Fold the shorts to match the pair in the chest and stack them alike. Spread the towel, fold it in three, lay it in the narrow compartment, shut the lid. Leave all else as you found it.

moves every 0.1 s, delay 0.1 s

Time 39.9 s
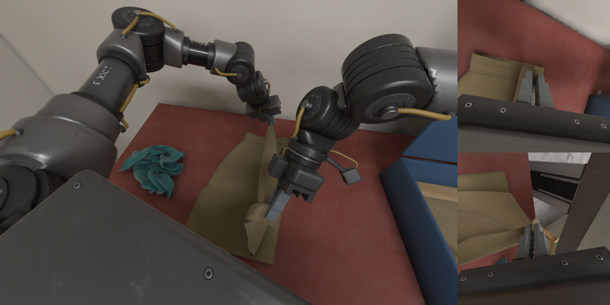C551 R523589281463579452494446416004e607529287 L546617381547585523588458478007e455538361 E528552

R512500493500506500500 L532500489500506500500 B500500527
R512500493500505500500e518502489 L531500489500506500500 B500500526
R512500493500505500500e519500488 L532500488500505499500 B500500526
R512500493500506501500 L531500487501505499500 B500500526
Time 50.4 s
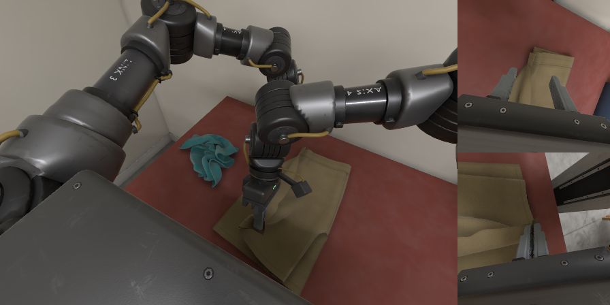C551 R520612283498585448446455429004e576528298 L562607364541591502577466445058e474525355 E528552

L491477492505499513500
L494485495503499509500
hold
L499498500500500502503
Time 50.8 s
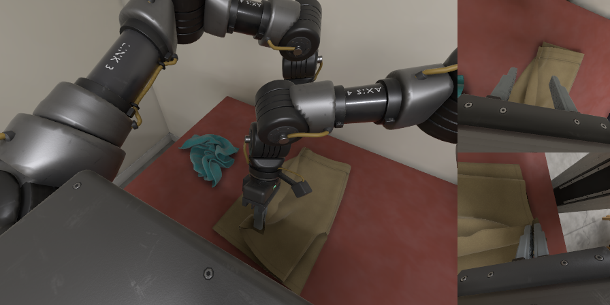C551 R520612283498585448446455429004e576528298 L558599362527596508581482445058e480517350 E528552

hold
hold
L500500499
hold
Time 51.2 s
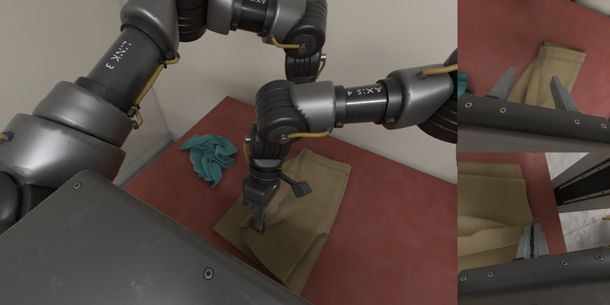C551 R520612283498585448446455429004e577528298 L558599362526596508582482445061e481517350 E528552

hold
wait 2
B500500501
L499500500 B500500503
R501500500 L497500501 B500500504
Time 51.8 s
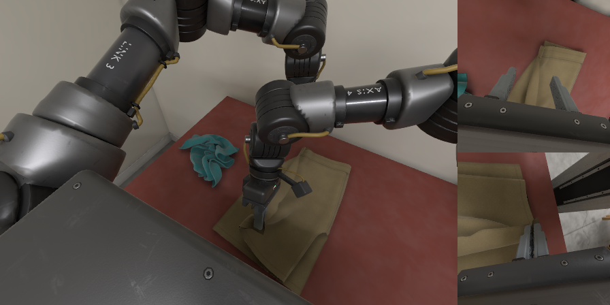C551 R520612283498585448446455429004e576528298 L558599361526596508582482445061e480517350 E528552

R501500500500501500500 L496500502500499500500 B499500505
R502500500 B499500506
R502499499500501500500 L497499501 B499500508
R503499499500501500500 L497499500 B499500509
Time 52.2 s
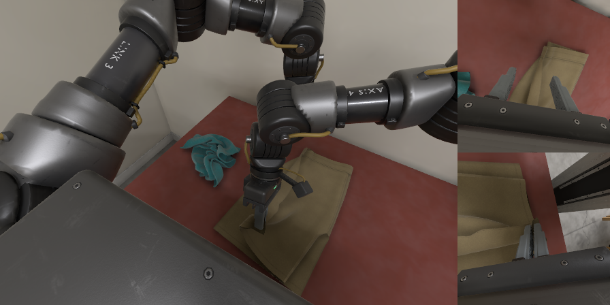C551 R521612283497585448446455429004e577528298 L557599362526596508582482446061e479517350 E528552

R503500500500502500500 L496500501500499500500 B499500510
R504500500 L496500501 B499500511
R505500500500502500500 L497500501 B499500512
R506499499500502500500 L497500501 B498500513
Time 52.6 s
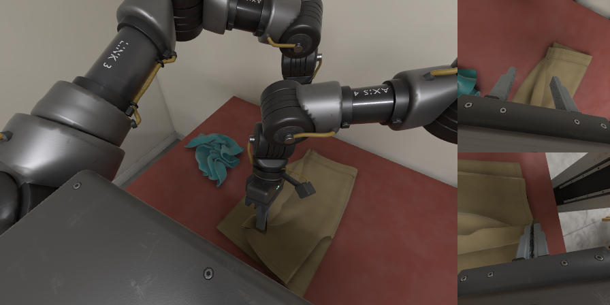C551 R522612283496585448445455430004e579529297 L556599362526596508582482446061e478517351 E528552

R506499499500503500500 L497499501 B498500514
R506499498500503500500 L497499501501499500500 B498500515
R507500499500503500500 L497499501 B498500516
R507500499500503500500 L497500501500499500500 B498500517
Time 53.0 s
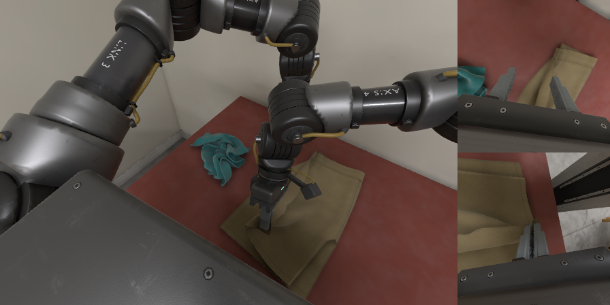C551 R524612282494585448442455432004e583529297 L555599363526596509583483447061e477517351 E528552

R508500499500504500500 L497500501 B498500519
R508499498500504500500 L497500501 B498500520
R509500498499504500500 L497500501500499500500 B498500520
R509500497500504500500 L498500501 B497500520
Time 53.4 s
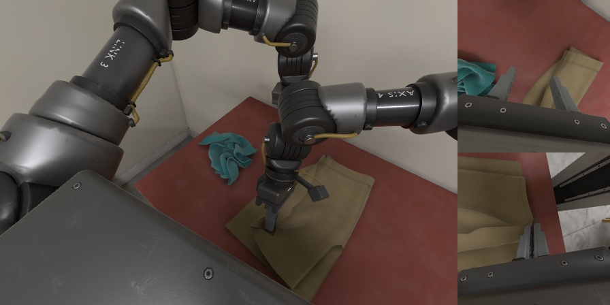C551 R527612282492585448439455435004e588530296 L554599363526596509583482447061e475517351 E528552

R510500497500504500500 L498500500 B497500521
R510499497500504500500 L498500500 B497500522
R510499497500505500500 L498500500 B498500523
R511500497500505500500 L498500502 B497500524
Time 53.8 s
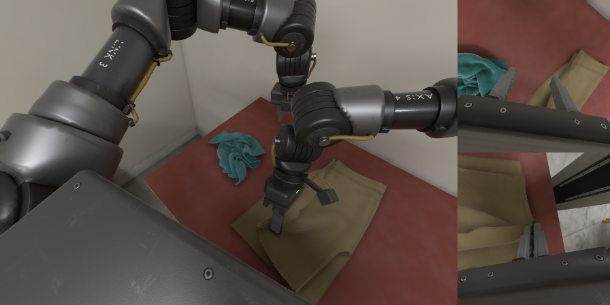C551 R531612281489585449436455438004e593531294 L553599364526596509584483448061e474517352 E528552

R511500496500505500500 L498500501 B497500524
R512500496500505500500 L498499500500499500500 B497500525
R511499495500505500500 L498499499 B497500525
R512500496500505500500 B497500526
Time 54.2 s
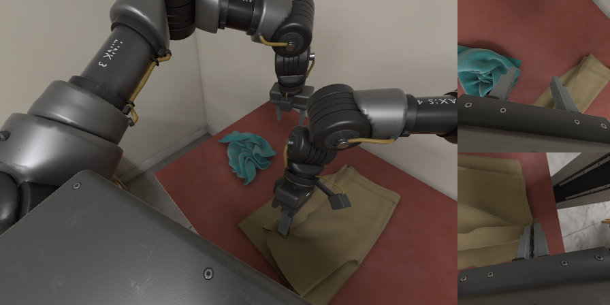C551 R535612280486585450432455443004e600532291 L552599364526596509584482448061e474517352 E528552

R512500495500505500500 L499500501 B497500526
R512500495500506500500 L499500501 B497500526
R512499494500506500500 B497500526
R512500494500506500500 B497500527
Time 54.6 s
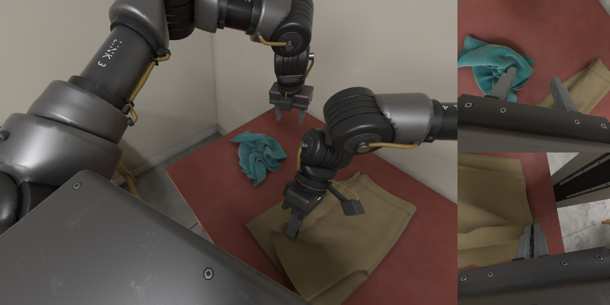C551 R540612278482585451428455447004e607533288 L552599364526596509584482449061e473517352 E528552

R512500494500505500500 L499500500 B497500527
R512500494499505500500 L499500500 B497500526
R512499493500506500500 B497500527
R513499492500506500500 B496500527
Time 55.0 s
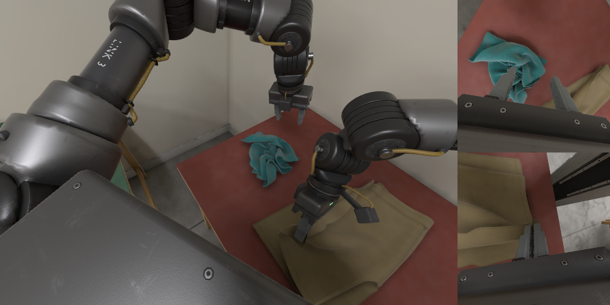C551 R544612276479585452424455453004e614534284 L552599364526596509584482449061e473517352 E528552

R512500492500506500500 B496500527
R512500492500505500500 B497500526
R511500493500506500500 B497500526
R511499493500506500500 B497500526
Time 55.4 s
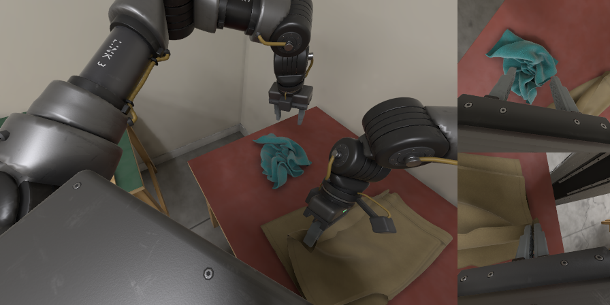C551 R549612273476585454421455459004e621535279 L552599364526596509584482449061e473517352 E528552

R511500492500506500500 B497500526
R511499491500505500500 L500499499 B497500525
R510500492500505500500 L501499499 B497500524
R510499492500506500500 L502500499 B497500524
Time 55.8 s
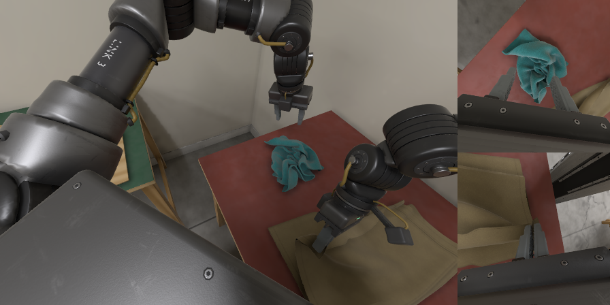C551 R553612270472585456418455464004e627535274 L552599364526596509584482449061e473517352 E528552

R510500492500506500500 B497500524
R510500492500505500500 L501500499 B497500523
R509500491500505500500 L501499499 B498500522
R508499491500505500500 L502499499500501500500 B498500521
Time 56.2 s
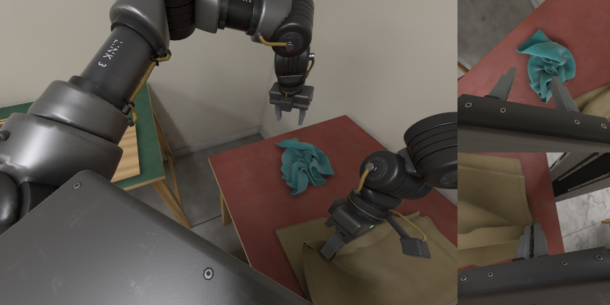C551 R557612267469585458416455470004e632536268 L552599364526596509584482449061e474517352 E528552

R508500491500505500500 L502500499 B497500521
R508500492499504500500 B497500520
R508500492500504500500 L501500499 B498500519
R507499492500504500500 L502500499 B498500518
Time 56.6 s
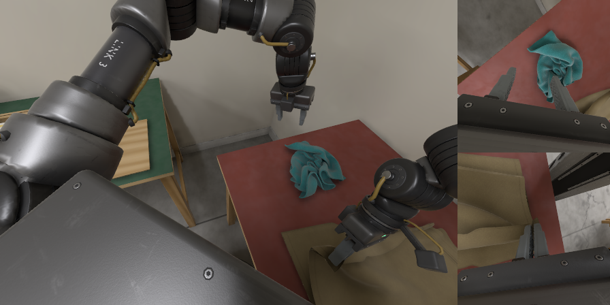C551 R560612264467585459414455476004e637537263 L553599364526596509584482448061e475517352 E528552

R507500493500505500500 B498500518
R507500492500504500500 L503500499500501500500 B498500517
R506500493500504500500 L502499499 B498500515
R506499493500504500500 L503499498 B498500514
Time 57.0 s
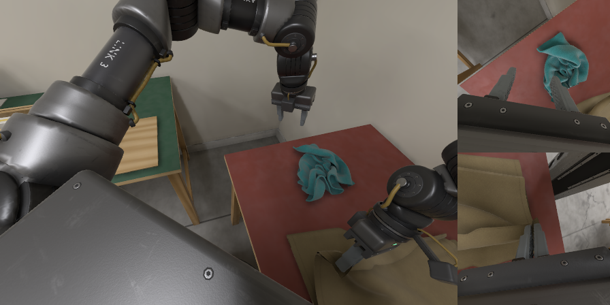C551 R563612261465585462413455480004e640538257 L554599363526596509583482447061e476517351 E528552

R505499493500504500500 L503500498 B498500513
R505500493500503500500 B499500512
R504500494500503500500 L503500499500501500500 B499500511
R504500495e506498491 B499500510
